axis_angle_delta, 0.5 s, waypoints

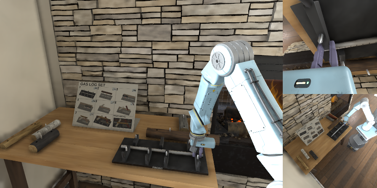R 398 -242 45, 1 1 -100, 93 36 1, 16. Base. Camera 189 520 615, 52 -78 -33, -84 -55 -2

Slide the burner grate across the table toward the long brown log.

position: -3.6 -1.6 0.7; rotation: -0.14 0.20 -0.97 2.5; gripper: 0.0
base: 0.0 0.0 0.0
